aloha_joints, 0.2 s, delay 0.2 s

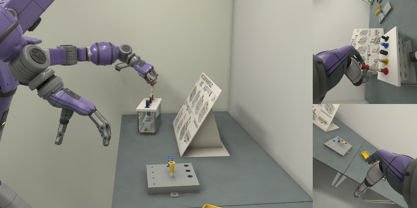R joints 37 147 -29 143 71 -12 68, 361 -324 240, 0 0 -100, 100 0 0, 96, tips 15 -12 123, 21 106 124, 4 106 125, -13 107 122. L joints 104 75 -77 60 136 -56 -105, 583 512 203, 55 10 -83, -43 88 -18, 5, tips 17 -32 106, 18 -59 108, 6 -44 66, -10 -41 60. Torso joints 418. Base. Camera 504 -1114 537, 5 96 -26, 100 -6 -2
[1.807, 1.315, -1.336, 1.047, 2.378, -0.971, -1.826, 0.05, 0.017, -0.032, 0.106, 0.018, -0.059, 0.108, 0.006, -0.044, 0.066, -0.010, -0.041, 0.060, 0.642, 2.562, -0.509, 2.503, 1.237, -0.214, 1.183, 1.00, 0.015, -0.012, 0.123, 0.021, 0.106, 0.124, 0.004, 0.106, 0.125, -0.013, 0.107, 0.122, 0.418, 0.000, 0.000, 0.000]

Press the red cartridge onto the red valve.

[1.787, 1.308, -1.338, 1.036, 2.389, -0.965, -1.847, 0.06, 0.017, -0.032, 0.106, 0.018, -0.060, 0.108, 0.006, -0.043, 0.067, -0.010, -0.041, 0.060, 0.639, 2.565, -0.502, 2.502, 1.241, -0.214, 1.185, 1.00, 0.015, -0.012, 0.123, 0.021, 0.106, 0.124, 0.004, 0.106, 0.125, -0.013, 0.107, 0.122, 0.417, 0.000, 0.000, 0.000]
